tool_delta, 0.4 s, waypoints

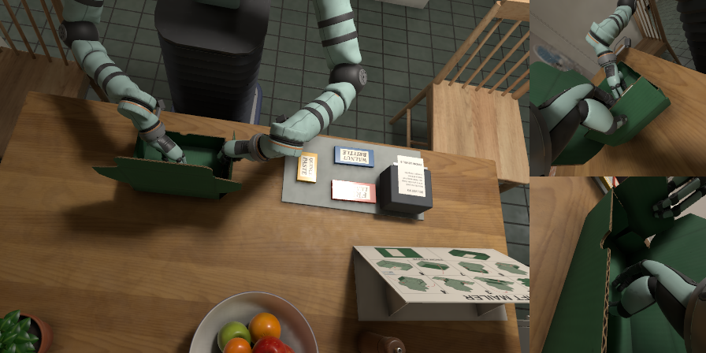R -134 960 372, -7 97 -23, 82 -7 -57, 30, tips 13 18 104, 18 61 105, 4 61 105. L 26 857 358, -6 100 0, 100 6 -8, 0, tips 14 -37 102, 17 -49 105, 3 -50 105. Base. Camera 977, 12 93 34, 99 -12 0

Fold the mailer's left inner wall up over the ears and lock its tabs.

R501499506499501500502t506498500i500500500 L500546475527496499518t499514501i500490500m500490500 B500499500
